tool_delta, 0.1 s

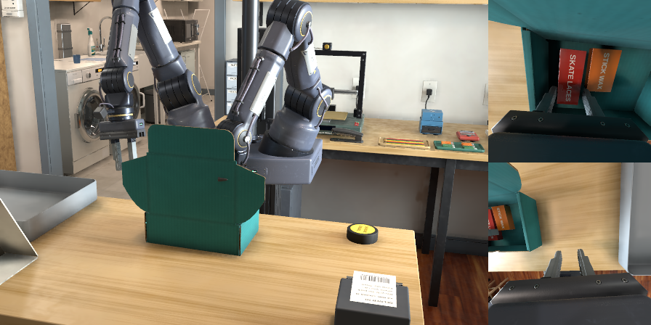R -307 409 1375, 10 98 -17, -95 14 27, 30. L -27 512 1236, -3 100 1, -96 -3 29, 51. Base. Camera 549, 0 28 96, 100 -1 0

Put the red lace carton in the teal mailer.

R502501500 L502502466504499500501 B500500500
